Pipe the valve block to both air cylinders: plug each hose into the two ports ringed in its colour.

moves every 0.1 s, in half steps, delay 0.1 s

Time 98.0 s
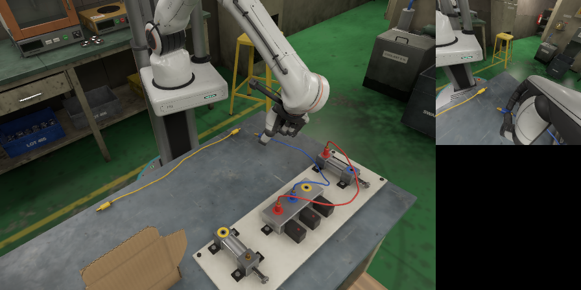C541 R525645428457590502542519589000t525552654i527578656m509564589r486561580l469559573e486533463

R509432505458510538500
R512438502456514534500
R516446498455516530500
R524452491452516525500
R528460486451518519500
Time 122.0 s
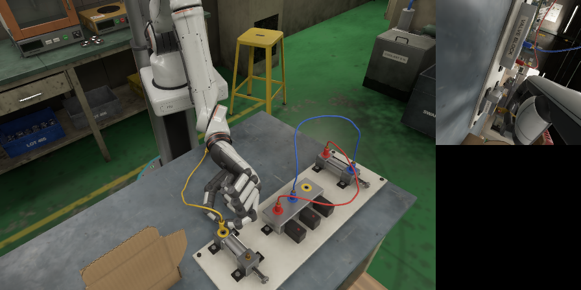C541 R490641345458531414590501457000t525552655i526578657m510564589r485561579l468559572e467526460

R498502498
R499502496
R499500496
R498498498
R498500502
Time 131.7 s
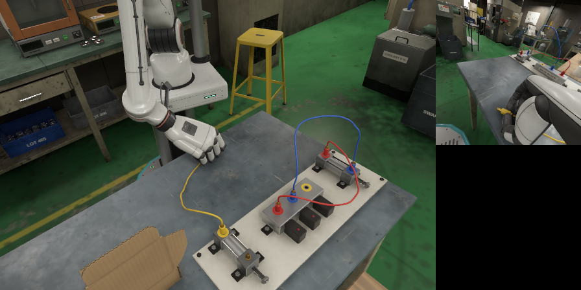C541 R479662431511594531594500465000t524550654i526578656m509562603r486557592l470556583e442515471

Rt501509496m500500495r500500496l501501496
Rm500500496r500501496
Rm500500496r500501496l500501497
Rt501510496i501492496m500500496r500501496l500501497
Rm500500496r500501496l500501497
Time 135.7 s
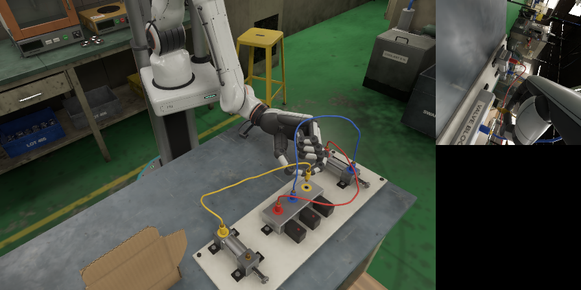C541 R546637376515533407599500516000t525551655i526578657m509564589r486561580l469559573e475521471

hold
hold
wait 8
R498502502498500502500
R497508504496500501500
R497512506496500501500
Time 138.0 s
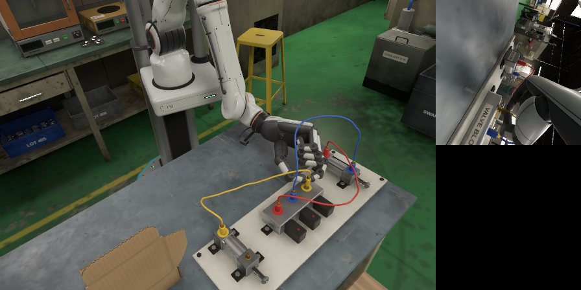C541 R547642376515531406599501516000t525551655i526578657m509564589r486561580l469559573e478525467

R495506505
hold
hold
hold
R495508503500500498500
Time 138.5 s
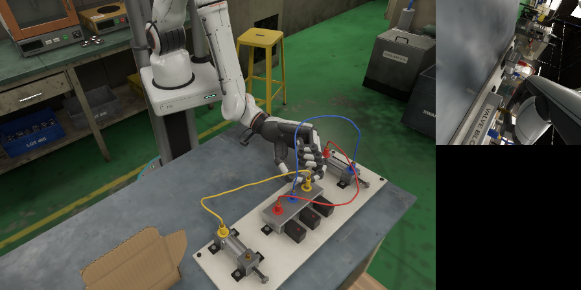C541 R547643376515531406599501516000t524551655i526578657m509564589r486561580l469559573e478525467

R495514505501500494500
R493518507501500492500
R493520507501500492500
R493522505503500492500
R493526503503500492500
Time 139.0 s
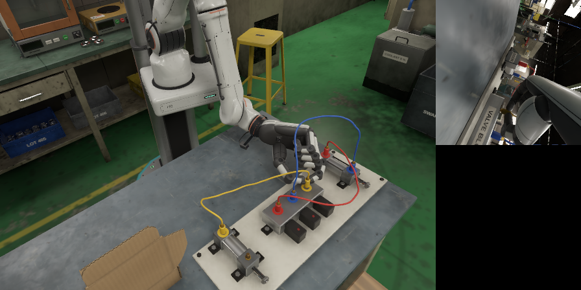C541 R546644376517530406599495516000t522552654i526578657m509564589r486561580l469559573e479527465

R493528503503500492500
R493530503503500492500i506473481l500501499
hold
hold
R495516505501502504500t508525486i506474482m500500499
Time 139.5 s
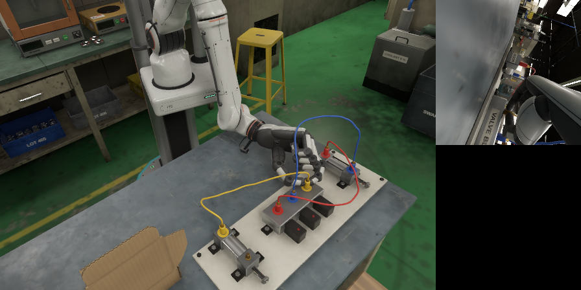C541 R546646376519529406598489517000t520553654i526579658m509564589r486561580l469560572e480530461

R497512506501502508500t508521489i505477485r499501499
R497508504501500508500t507518491i504480487
R497502504501500508500t507516492i504482489
R497500504499500508500t506514493i503484490
R497496504499500508500t505513494i503485491
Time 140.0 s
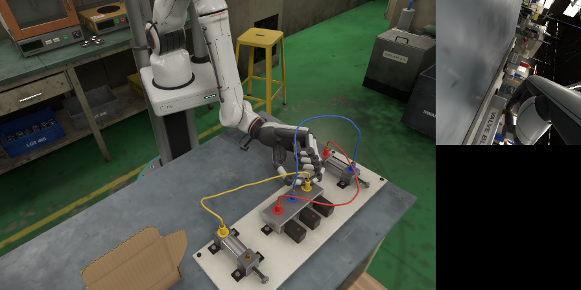C541 R547646376517531406599495516000t521552654i526578658m509564588r485561579l468560572e479528463

Ri503486492
R497498504500500502500t504512494
Rt503512494i502487492
hold
Rt502509496i501490495
R495502503t501503499i500497499
Rt500499500i499500500
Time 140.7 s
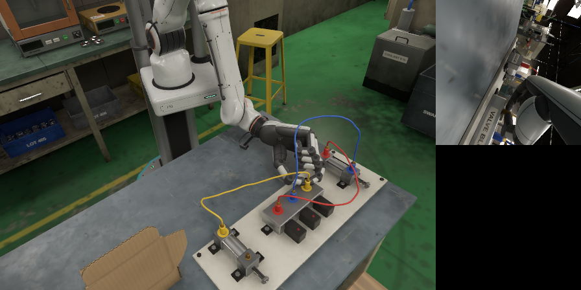C541 R547646376516531406599498517000t522551655i527578658m509564588r485561579l468560572e479527465

R495502503i500501500
Rt500498500i500502500
R497498506t500497500i500502499
R497496510t500494500i499507499m500499503r500499502l500499502
R495492521t501492500i498511499m500499508l501496504
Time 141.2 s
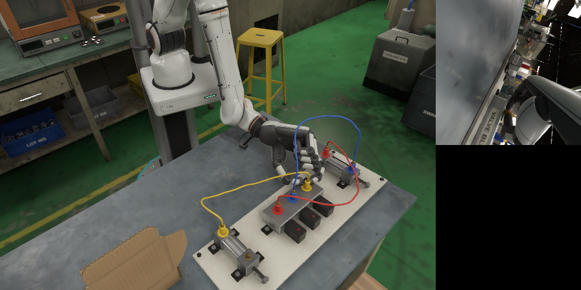C541 R546646378516531406599498516003t522549655i526581658m509564589r485561579l468560572e479527465

R493484535t502495500i499508499m500499508r500497508l501498504
R491470549m499500509r500498505l501498507
R489454557500502500500t501500500m499500508r500498509
R491430557495512503500m500499507r500499507l501500503
R493414549493522509500t500501500m500500503r500499506l501500502
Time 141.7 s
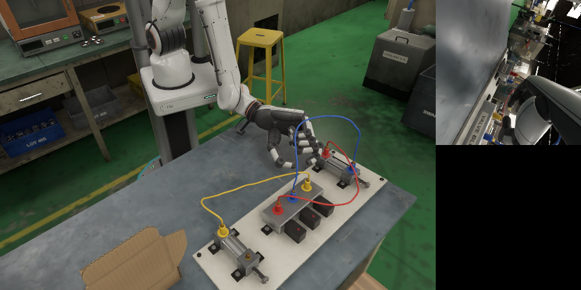C541 R544638389515530406599499515013t524542655i525591657m509562602r486557590l469556581e477521473

R490416541497530510500i499499500m500500502l501500502
R485428532503536509500l500500502
R478440527511538506500l500500502
R472442524518538503500
R466444523523536495500
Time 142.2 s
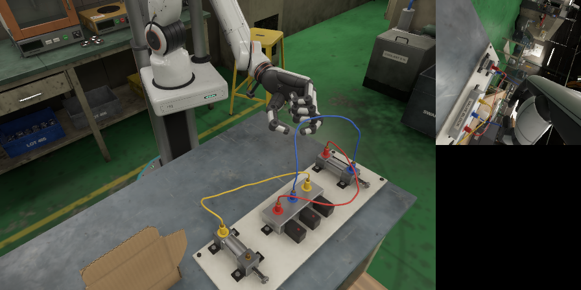C541 R538619399484533407599506485012t524543655i524590657m509562605r486557594l469556583e467509497

R462446523528534490500l501499501
R462452521528528486500
R465458519525522484500
R467466515520518485500
R472470512514512488500
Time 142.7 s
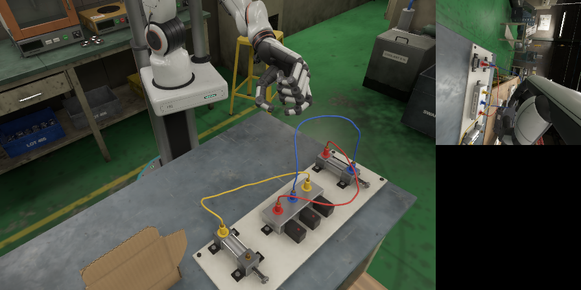C541 R528608405468556424593502462012t524543655i525590657m509562605r486557594l470555585e451504510

R483482506507508493500
hold
hold
R498498500500500500500
hold
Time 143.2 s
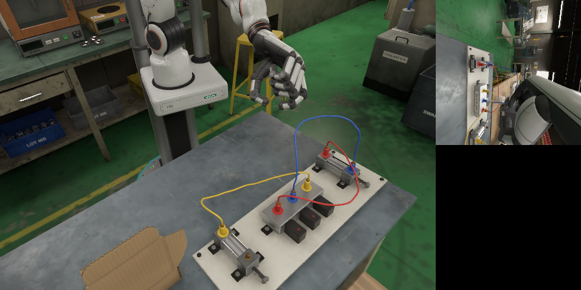C541 R525605407467562428591500458012t524543655i525590657m509562605r486557594l470555585e445504514

hold
R498500500
hold
hold
hold
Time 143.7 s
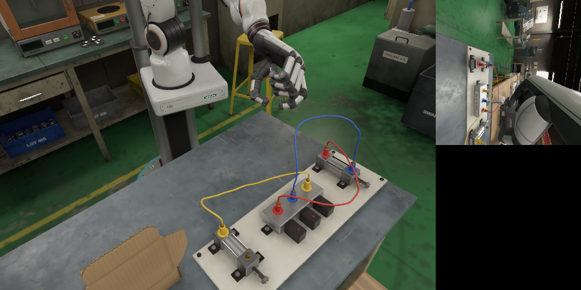C541 R525605407467562428591500458012t524543655i525590657m509562605r486557594l470555585e445504514

hold
hold
hold
hold
hold
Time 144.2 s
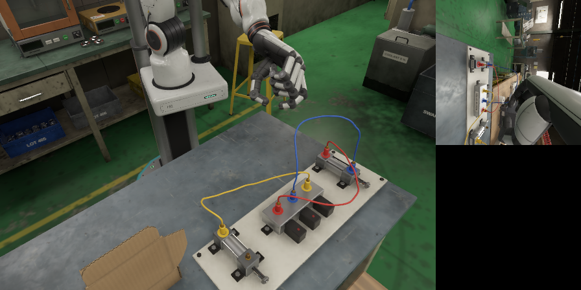C541 R525605407467562428591500458012t524543655i525590657m509562605r486557594l470555585e445504514

done
